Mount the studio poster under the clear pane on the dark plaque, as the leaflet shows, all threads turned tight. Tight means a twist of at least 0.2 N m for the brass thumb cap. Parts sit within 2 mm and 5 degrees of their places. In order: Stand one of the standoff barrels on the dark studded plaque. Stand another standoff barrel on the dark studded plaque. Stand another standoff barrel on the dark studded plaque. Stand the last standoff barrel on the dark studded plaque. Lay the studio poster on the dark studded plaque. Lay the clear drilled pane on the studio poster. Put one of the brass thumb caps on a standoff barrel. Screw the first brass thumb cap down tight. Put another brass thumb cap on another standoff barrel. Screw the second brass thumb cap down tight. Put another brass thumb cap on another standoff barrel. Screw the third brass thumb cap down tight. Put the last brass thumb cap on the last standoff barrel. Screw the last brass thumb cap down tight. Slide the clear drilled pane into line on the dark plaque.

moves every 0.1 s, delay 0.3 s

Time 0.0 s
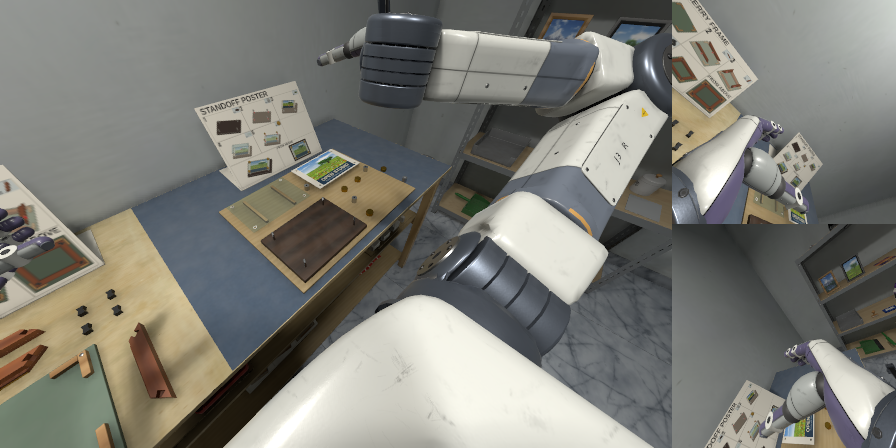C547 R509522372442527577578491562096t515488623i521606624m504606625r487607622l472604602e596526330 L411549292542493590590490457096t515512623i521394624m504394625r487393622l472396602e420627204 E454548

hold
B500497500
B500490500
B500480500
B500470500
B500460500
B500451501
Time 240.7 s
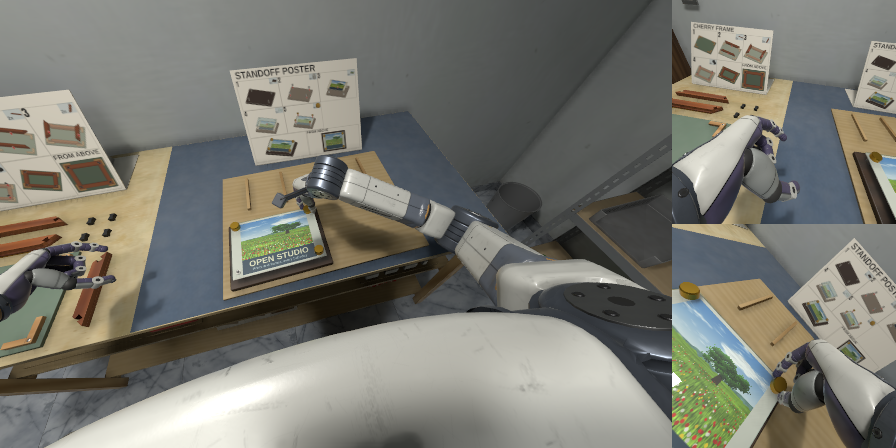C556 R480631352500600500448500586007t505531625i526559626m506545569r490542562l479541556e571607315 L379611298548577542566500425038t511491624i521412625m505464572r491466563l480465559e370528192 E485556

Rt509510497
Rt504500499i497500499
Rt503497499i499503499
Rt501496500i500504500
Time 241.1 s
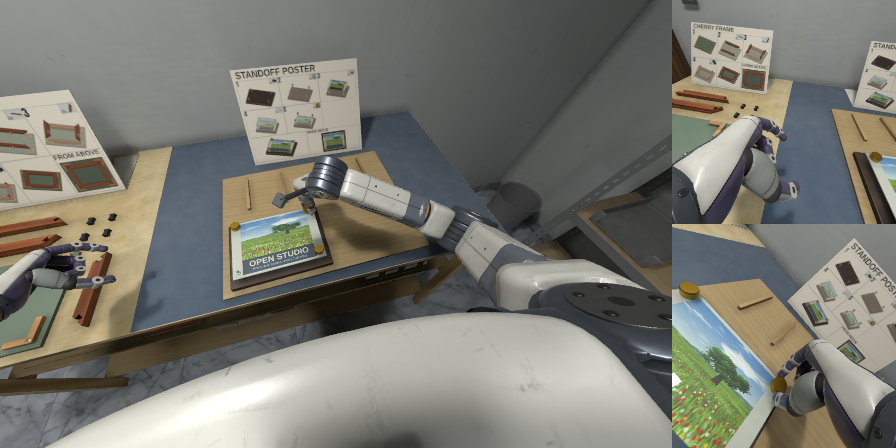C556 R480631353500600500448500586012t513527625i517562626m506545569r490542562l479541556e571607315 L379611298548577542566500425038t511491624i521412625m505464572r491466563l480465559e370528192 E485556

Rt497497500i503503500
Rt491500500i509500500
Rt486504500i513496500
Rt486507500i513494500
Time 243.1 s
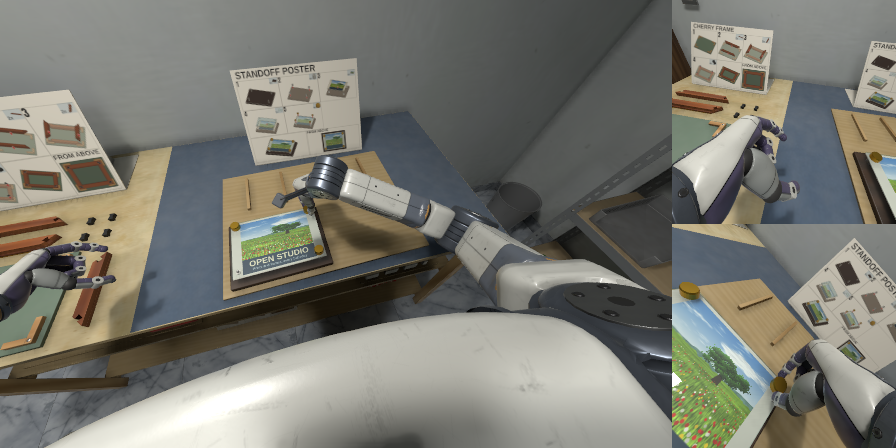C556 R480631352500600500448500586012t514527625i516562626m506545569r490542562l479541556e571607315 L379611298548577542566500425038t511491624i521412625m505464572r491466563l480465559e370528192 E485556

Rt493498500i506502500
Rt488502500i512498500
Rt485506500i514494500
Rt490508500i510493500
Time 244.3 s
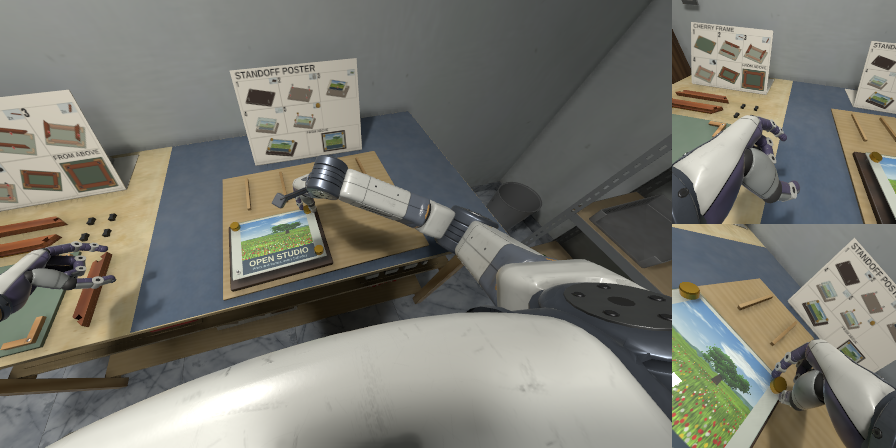C556 R480631352500600500448500586004t503533625i528557626m506545569r490542562l479541556e571607315 L379611298548577542566500425038t511491624i521412625m505464572r491466563l480465559e370528192 E485556

Rt511507498i493493497
Rt511509498i494492497
Ri495491497
Rt508510497
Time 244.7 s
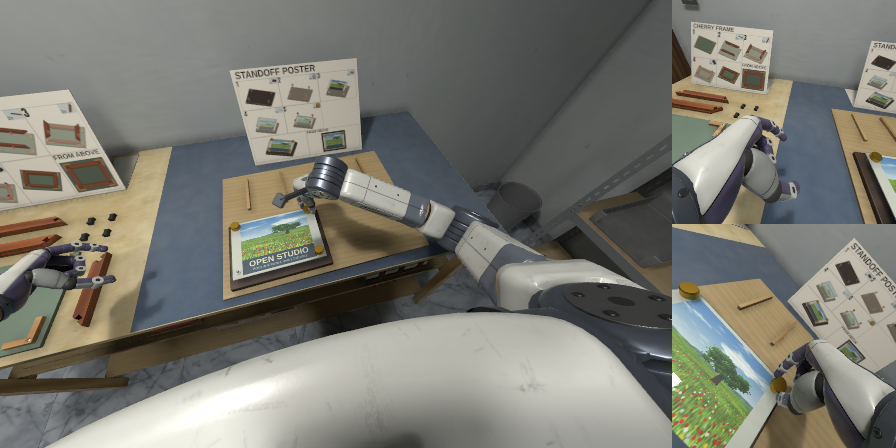C556 R480631352500600500448500586009t508529625i523560626m506545569r490542562l479541556e571607315 L379611298548577542566500425038t511491624i521412625m505464572r491466563l480465559e370528192 E485556

Rt503499499i497501499
Rt502496499i498504499
Ri500505500
Rt496497500i504503500
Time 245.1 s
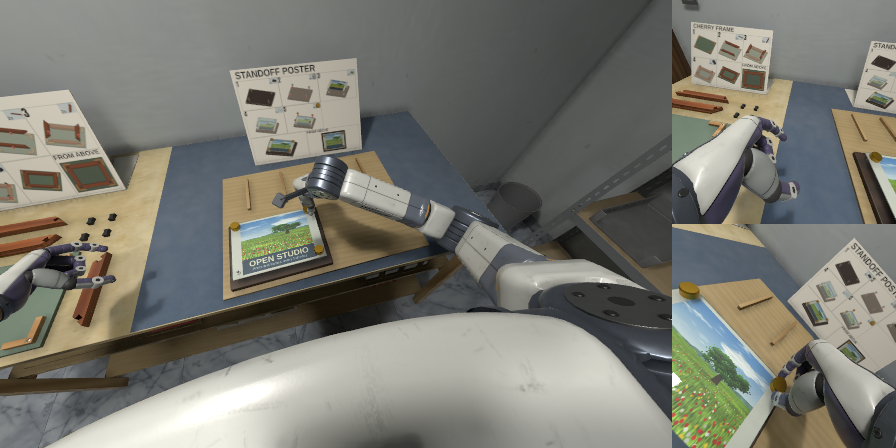C556 R480631352500600500448500586012t515527625i516562626m506545569r490542562l479541556e571607315 L379611298548577542566500425038t511491624i521412625m505464572r491466563l480465559e370528192 E485556

Rt490501500i510500500
Rt485505500i513495500
Rt487507500i513493500
Rt494508500i506492500
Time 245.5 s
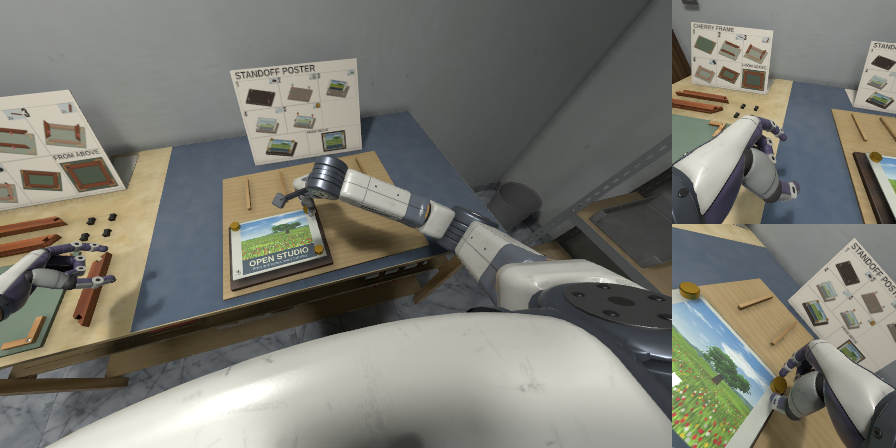C556 R480631352500600500448500586018t514523624i518567626m506545569r490542562l479541556e571607315 L379611298548577542566500425038t511491624i521412625m505464572r491466563l480465559e370528192 E485556

Rt502509500i498491499
Rt508511499i494489497
Rt509507500i494492498
hold
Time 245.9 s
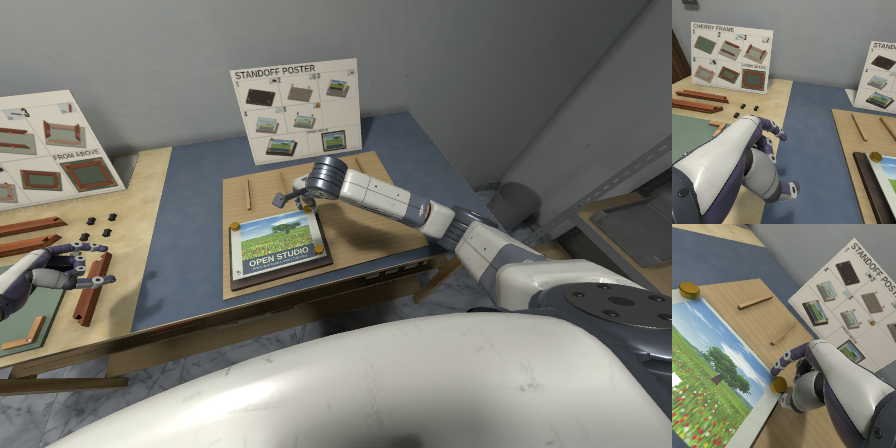C556 R480631352500600500448500586007t500531625i531559626m506545569r490542562l479541556e571607315 L379611298548577542566500425038t511491624i521412625m505464572r491466563l480465559e370528192 E485556

Rt509506499i495493497
Rt510506499i495493497
Rt510506498i494493497
Rt511507498i493493497
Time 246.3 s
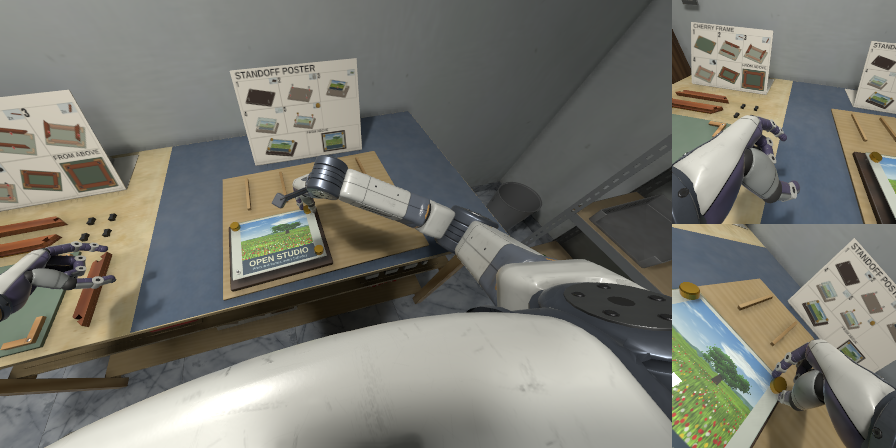C556 R480631352500600500448500586004t504532625i528558626m506545569r490542562l479541556e571607315 L379611298548577542566500425038t511491624i521412625m505464572r491466563l480465559e369528192 E485556

Rt511508498i494492497
Rt510509497i494491496
Rt508510497i496491497
Rt504500499i496500499
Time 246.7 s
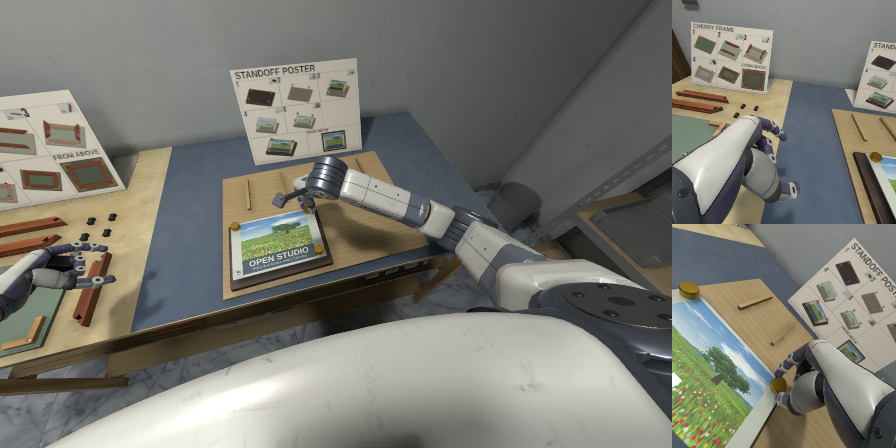C556 R480631352500600500448500586010t509529625i522561626m506545569r490542562l479541556e571607315 L379611298548577542566500425038t511491624i521412625m505464572r491466563l480465559e370528192 E485556

Rt502498500i499503500
Rt501496500i499505500
Rt498497500i502503500
R500500500t492499500i507501500
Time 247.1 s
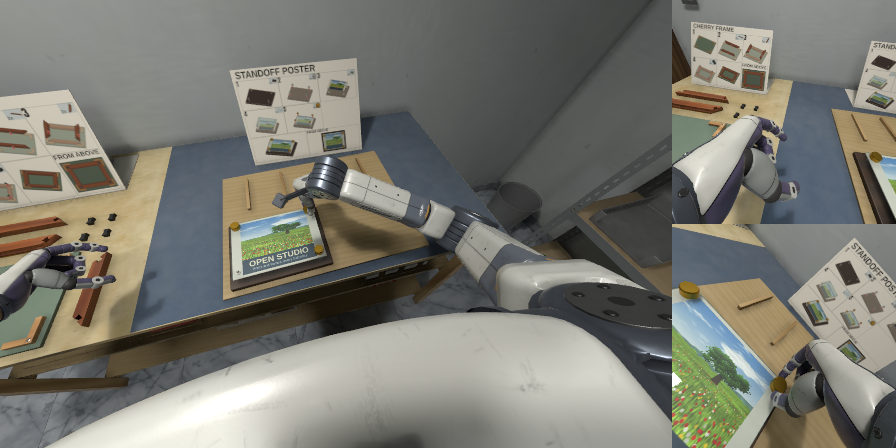C556 R480631352500600500448500586013t515526625i515563626m506545569r490542562l479541556e571607315 L379611298548577542566500425038t511491624i521412625m505464572r491466563l480465559e370528192 E485556

Rt487503500i513497500
Rt486506500i514494500
Rt491508500i509493500
Rt499509500i501492499
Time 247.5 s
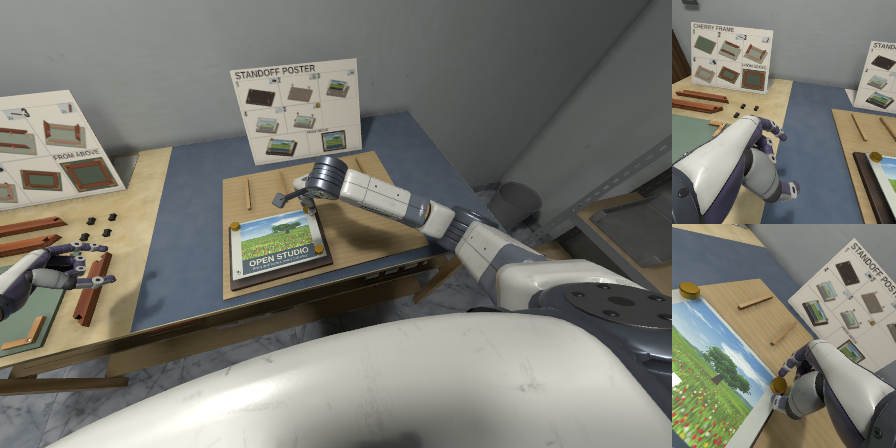C556 R480631352500600500448500586017t511524625i520566626m506545569r490542562l479541556e571607315 L379611298548577542566500425038t511491624i521412625m505464572r491466563l480465559e370528192 E485556

Rt506511499i495490498
Rt508510499i493489497
Rt509506499i495492498
Ri495493497
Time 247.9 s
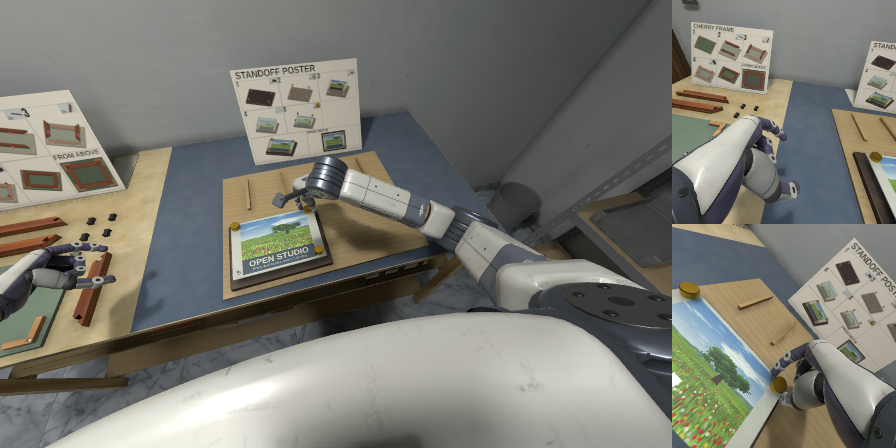C556 R480631352500600500448500586005t501532625i530558626m506545569r490542562l479541556e571607315 L379611298548577542566500425038t511491624i521412625m505464572r491466563l480465559e370528192 E485556

Rt510505499i495493497
Rt510506499i494493497
Rt511507498i494493497
Rt511508498i494492497
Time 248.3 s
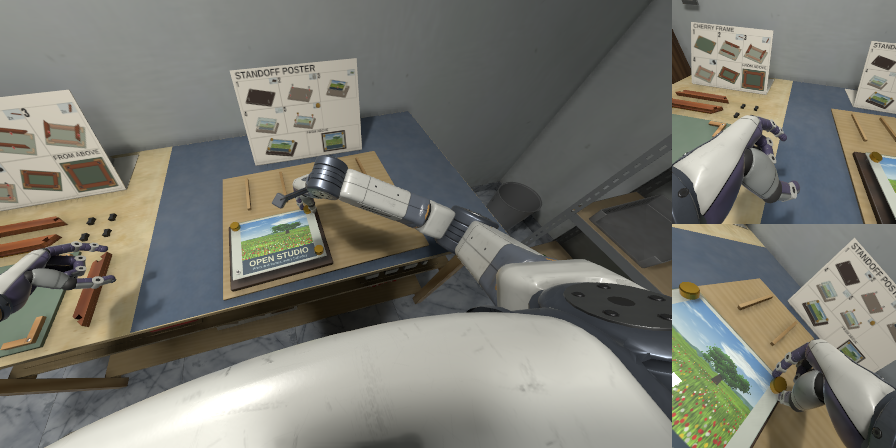C556 R480631352500600500448500586005t504532625i527558626m506545569r490542562l479541556e571607315 L379611298548577542566500425038t511491624i521412625m505464572r491466563l480465559e370528192 E485556

Rt510509497i494491497
Rt509510497
Ri497490497
Rt503499500i498501500
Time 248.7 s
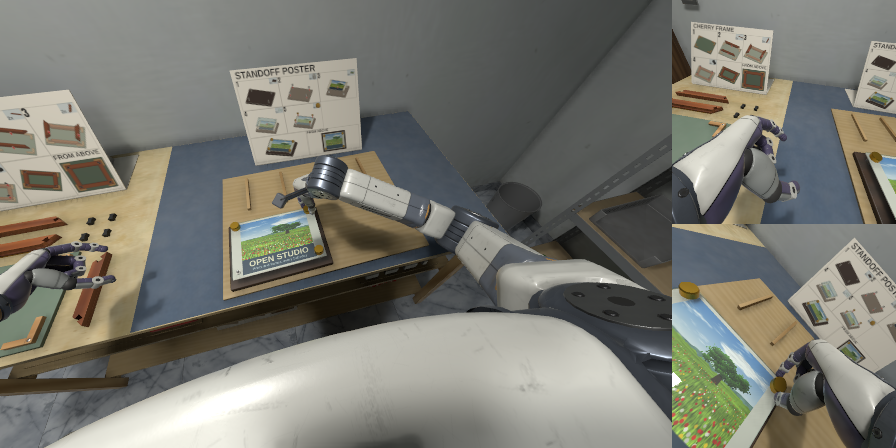C556 R480631353500600500448500586010t511528625i521562626m506545569r490542562l479541556e571607315 L379611298548577542566500425038t511491624i521412625m505464572r491466563l480465559e370528192 E485556

Rt501496500i499504500
Rt500496500i501505500
Rt495498499i505503499
Rt489501500i511499500
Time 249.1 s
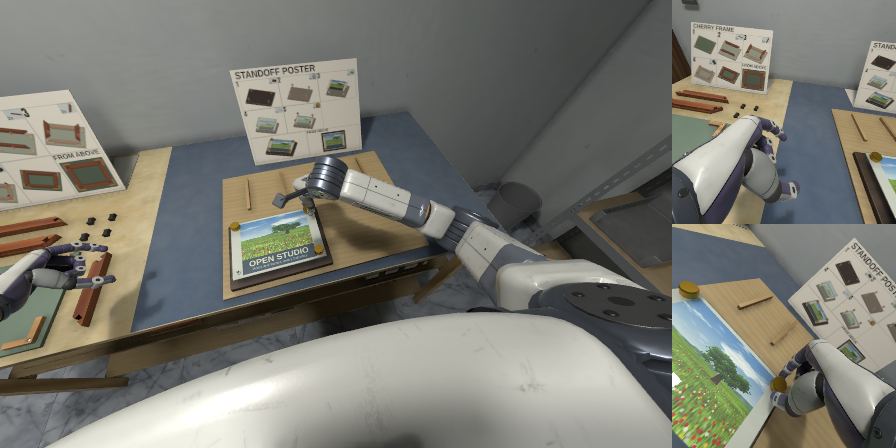C556 R480632352500600500448500586013t516526625i515563626m506545569r490542562l479541556e571607315 L379611298548577542566500425038t511491624i521412625m505464572r491466563l480465559e369528192 E485556

Rt485505500i514495500
Rt488507500i511493500
Rt496508500i504492499
Rt504510499i497490498
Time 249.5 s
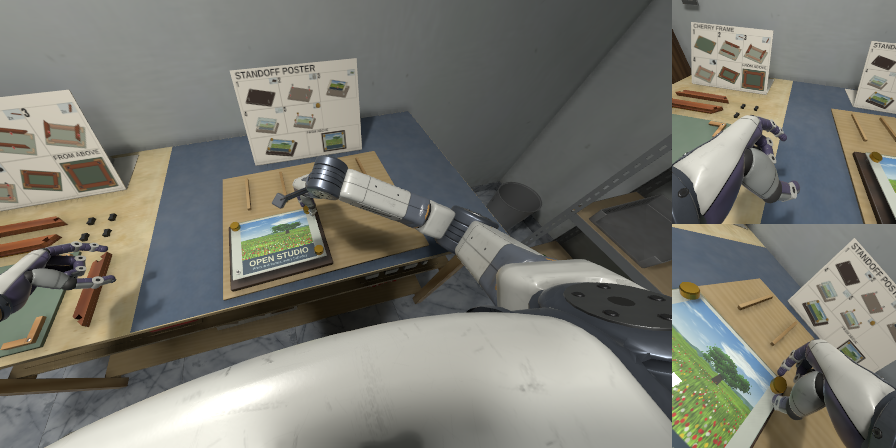C556 R480631352500600500448500586016t509524625i523566626m506545569r490542562l479541556e571607315 L379611298548577542566500425038t511491624i521412625m505464572r491466563l480465559e370528192 E485556

Rt508511499i494489497
Rt509507499i495492498
Ri495493498
Rt509506499i494493497
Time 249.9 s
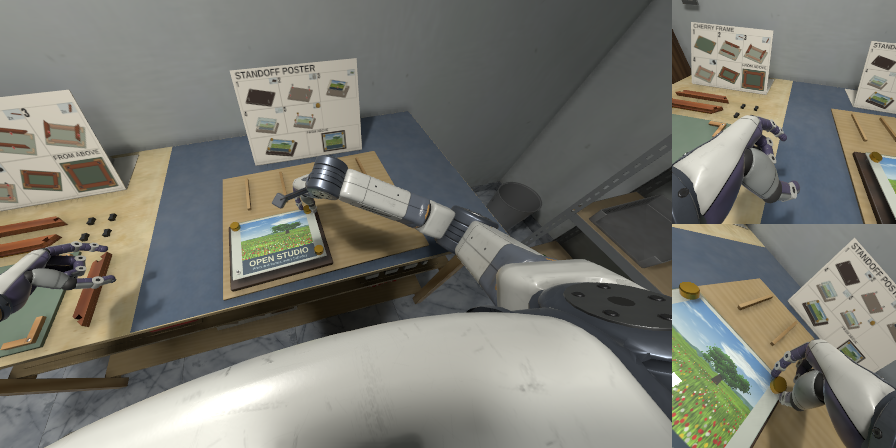C556 R480631352500600500448500586004t502533625i529557626m506545569r490542562l479541556e571607315 L379611298548577542566500425038t511491624i521412625m505464572r491466563l480465559e370528192 E485556

Rt509506499i494493497
Rt510507498i494493497
Rt511507498i494493497
Rt511508498i494492497
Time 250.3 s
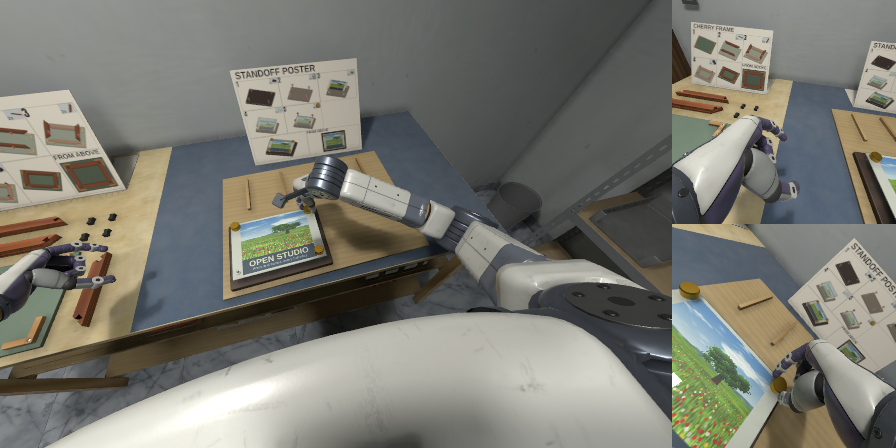C556 R480631352500600500448500585006t505531625i526559626m506545569r490542562l479541556e571607315 L379611298548577542566500425038t511491624i521412625m505464572r491466563l480465559e369528192 E485556

Ri495491497
Rt508510497i496490497
Rt503500499i497500499
Rt502497500i498503500
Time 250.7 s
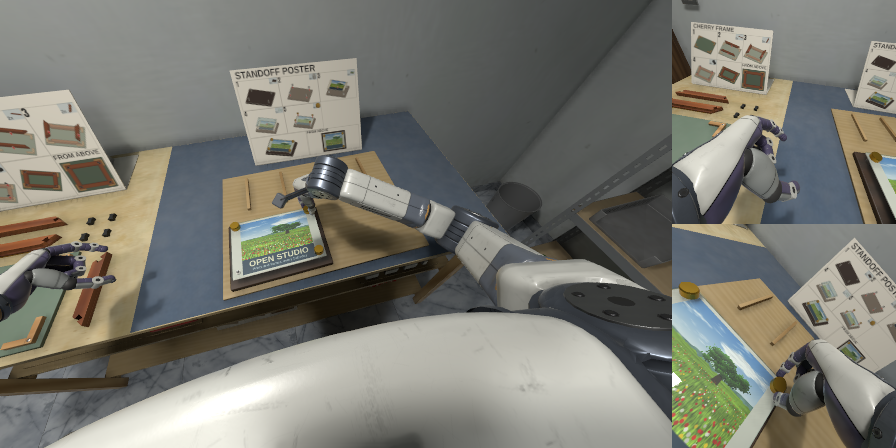C556 R480631352500600500448500586011t512528625i519562626m506545569r490542562l479541556e571607315 L379611298548577542566500425038t511491624i521412625m505464572r491466563l480465559e370528192 E485556

Rt501496500i500505500
Rt497497500i503503500
Rt491500500i509501500
Rt486504500i513496500
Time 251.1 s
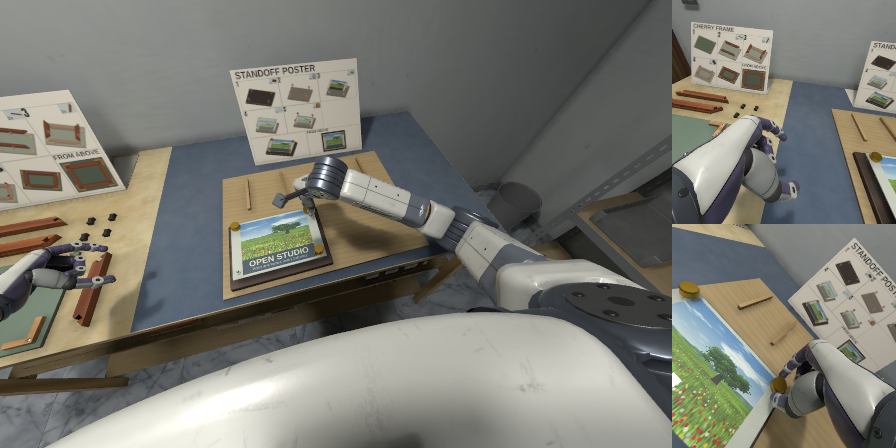C556 R480632352500600500448500586014t516525625i515564626m506545569r490542562l479541556e571607315 L379611298548577542566500425038t511491624i521412625m505464572r491466563l480465559e370528192 E485556

Rt486507500i513494500
Rt492508499i507492499
Rt501509499i500491498
Rt507511499i495489498
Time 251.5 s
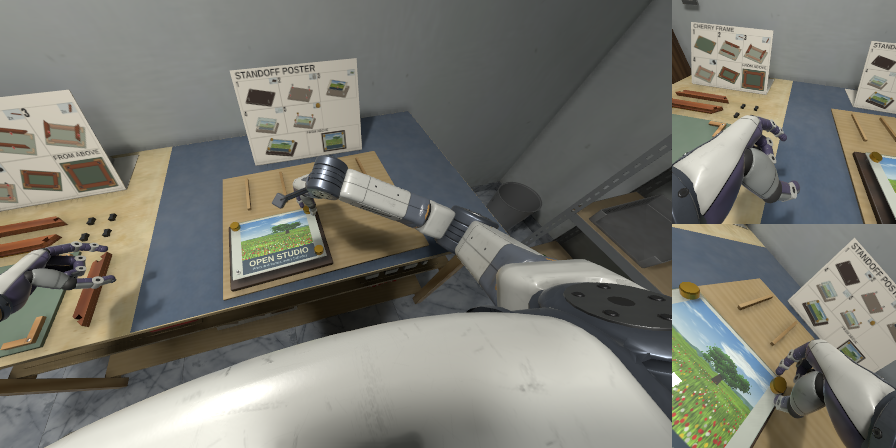C556 R480631352500600500448500586015t505525625i526565626m506545569r490542562l479541556e571607315 L379611298548577542566500425038t511491624i521412625m505464572r491466563l480465559e370528192 E485556

Rt508510499i494490498
Rt509506500i495493498
Ri494493497
Rt510506499i494493497
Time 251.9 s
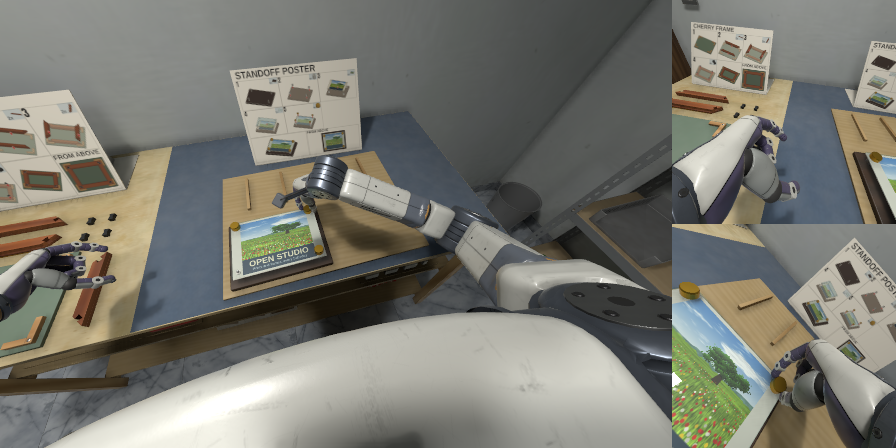C556 R480631352500600500448500586003t502533624i529557626m506545569r490542562l479541556e571607315 L379611298548577542566500425038t511491624i521412625m505464572r491466563l480465559e370528192 E485556

Rt511506498i494493497
Rt512507498i494493497
Rt512508498i494492497
Rt511509498i494491497
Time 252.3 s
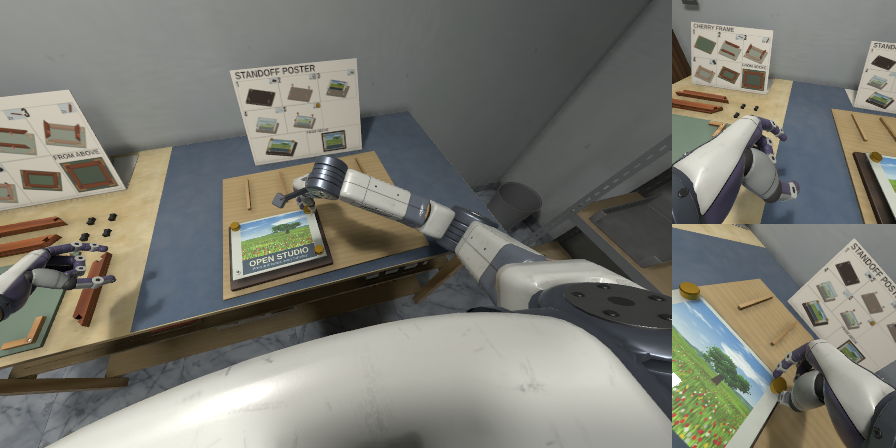C556 R480631352500600500448500586006t504531625i526559626m506545569r490542562l479541556e571607315 L379611298548577542566500425038t511491624i521412625m505464572r491466563l480465559e370528192 E485556

Rt509510497i495491497
hold
Rt502498499i498502499
Rt501496500i500505500
